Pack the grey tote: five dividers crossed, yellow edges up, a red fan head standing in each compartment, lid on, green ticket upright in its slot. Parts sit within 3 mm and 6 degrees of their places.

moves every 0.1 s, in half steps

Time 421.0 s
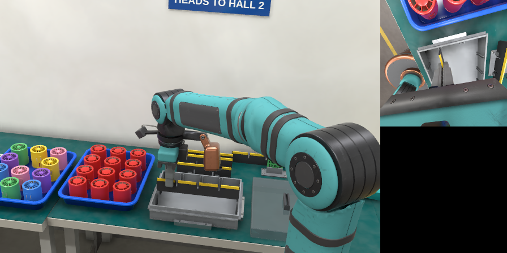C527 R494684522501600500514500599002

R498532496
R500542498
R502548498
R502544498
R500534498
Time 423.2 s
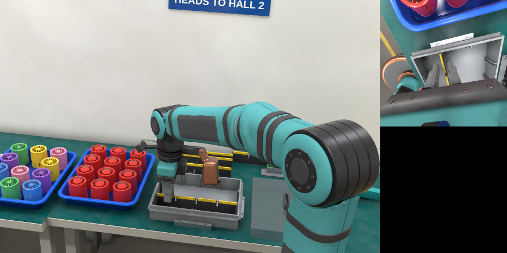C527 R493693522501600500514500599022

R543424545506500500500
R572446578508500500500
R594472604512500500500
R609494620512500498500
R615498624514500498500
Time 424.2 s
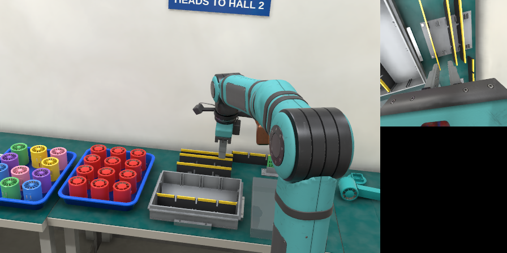C527 R535682568501599516513484598022

R609510618514502496500
R584520592512502498500
R557528561510502498500
R527522529
R510510510504500498500
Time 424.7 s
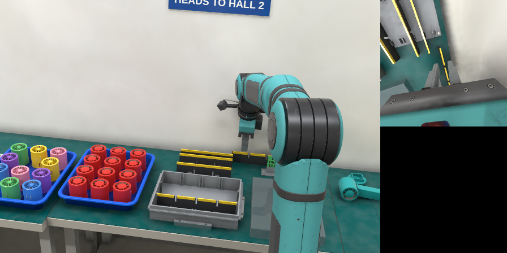C527 R552687587503597523514477596022

hold
hold
hold
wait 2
R496498498
hold
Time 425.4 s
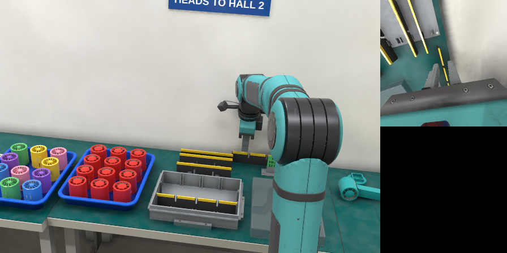C527 R552688587503597523514476596022

hold
hold
R496510500494500502500
R492524500488502502500
R492540500
R496542498494500500500
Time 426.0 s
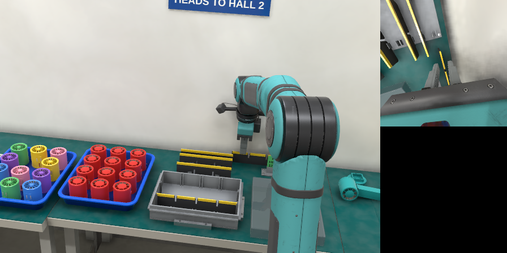C527 R551692588503598518515481597022

R500538496
R500528498
R500516498
hold
hold
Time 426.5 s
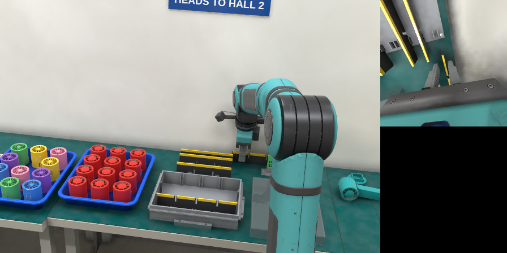C527 R551698587503598518514482597022

hold
hold
R500498498500500500478
hold
hold
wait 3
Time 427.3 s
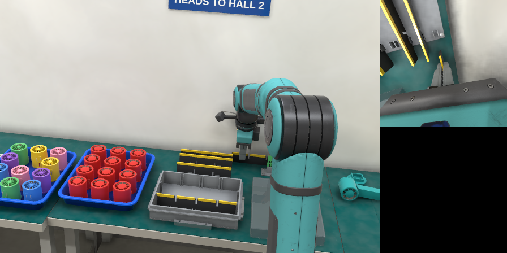C527 R551698587502598518514482597002

R498474498
R496448496
R482412484498500500500
R465392467496500500500
R437396441494500500500
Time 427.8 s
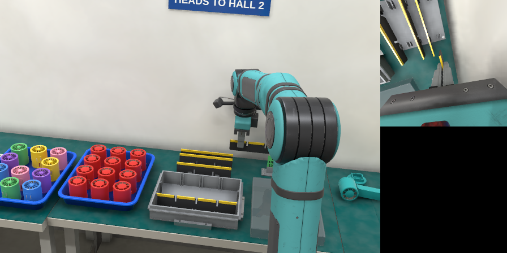C527 R547683584503599516514484598002

R414418420492500502500
R398452404490500502500
R392474398490498502500
R388490396490498502500
R388498394490498502500
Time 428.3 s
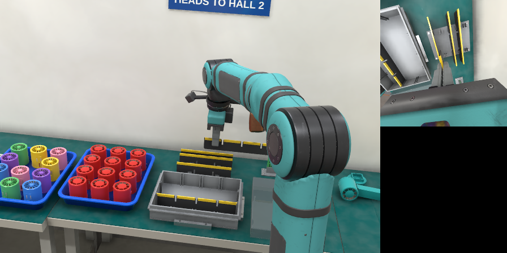C527 R524674563502600510514490598002

R388506394490500502500
R388512394488500502500
R390524398488500504500
R396534404490498504500
R422544428492498502500
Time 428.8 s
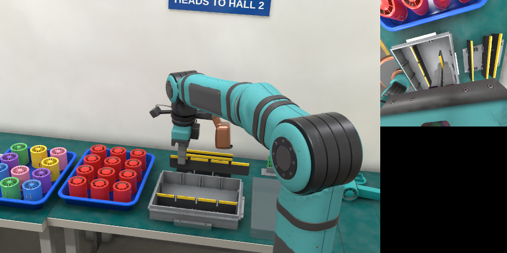C527 R499678541500600503514497599002

R451546453494498502500
R480534478
R494516492
hold
hold
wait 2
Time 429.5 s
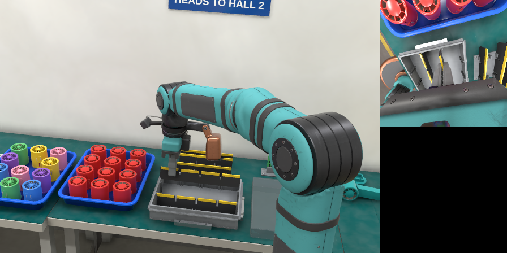C527 R495684537500600500513500599002

R502498498
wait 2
R502508500
R500518500
R500534500
R500542498
R500546498
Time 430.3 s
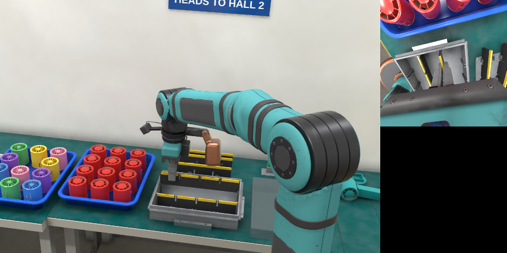C527 R495689537500600500514500599002

R500542498500500500500
R500532498
R502524498
hold
hold
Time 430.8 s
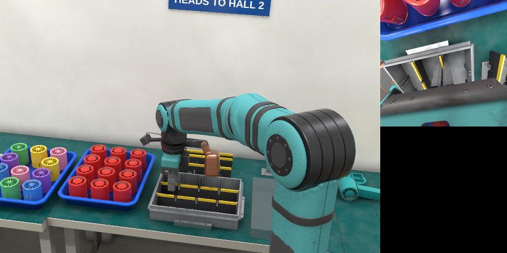C527 R495697537500600500514500599002

hold
R500500500500500500520
hold
hold
R502498498
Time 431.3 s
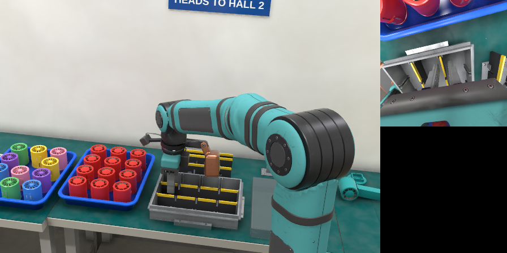C527 R495697537500600500514500599022

hold
hold
hold
R502476498
R502452502
R508418518
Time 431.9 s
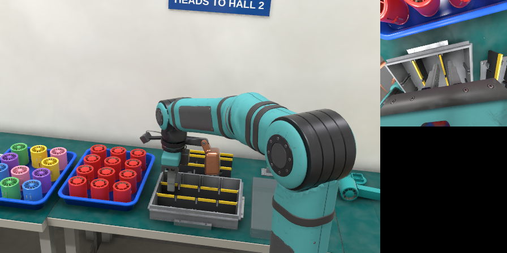C527 R495694537500600500514500599022

R515402542
R526412577
R536444605
R541488621
R541520619
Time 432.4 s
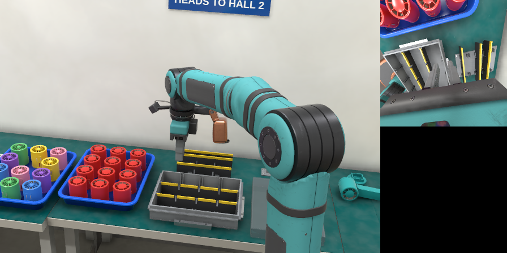C527 R501679554500600500514500599022

R530540585
R519546550
R508532516
hold
hold
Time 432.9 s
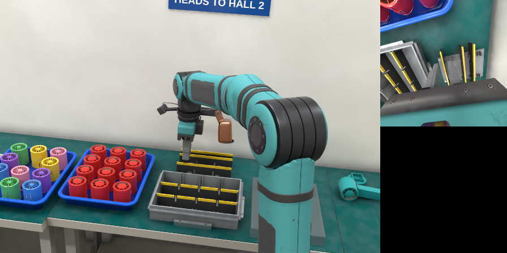C527 R505687566500600500514500599022

hold
R500522498
R498544496
R498556496
R498546498500502500500
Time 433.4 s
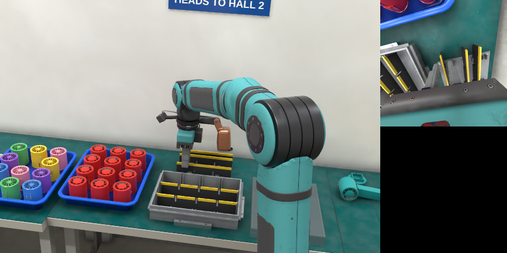C527 R505694566500600500514500599022

R500526498
hold
hold
hold
hold
R502498498500500500478
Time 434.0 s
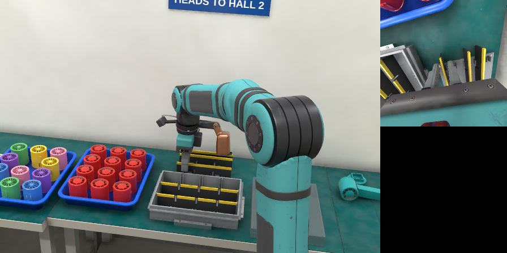C527 R504697566500600500514500599022

hold
hold
hold
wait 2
R500480498
R500460496500498500500
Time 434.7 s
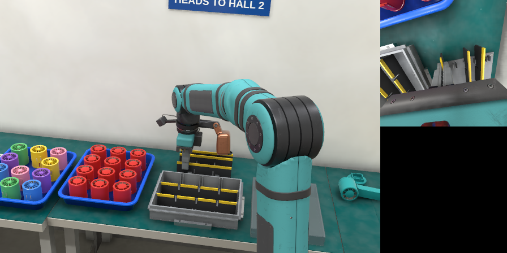C527 R505695566500600500514500599002

R504430488500486500500
R511414474500472500500
R523426443500450500500
R534452415500432500500
R542478395500418500500
